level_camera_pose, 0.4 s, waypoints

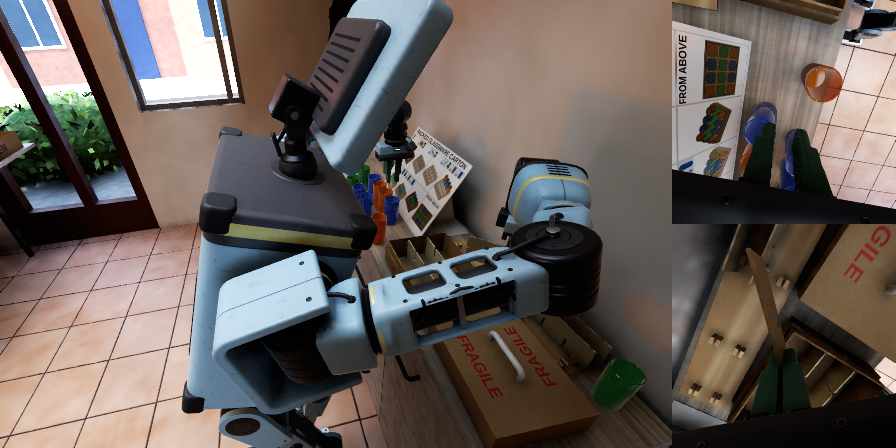R 396 504 601, 1 100 1, -56 1 -83, 2. L 170 472 965, 0 100 0, -98 0 -19, 18. Base. Camera 689, -2 56 83, 100 3 0
R599626400501600501444501417002 L542618491500600500402500481018 B500500500

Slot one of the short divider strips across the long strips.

R590625417500600501485501401000
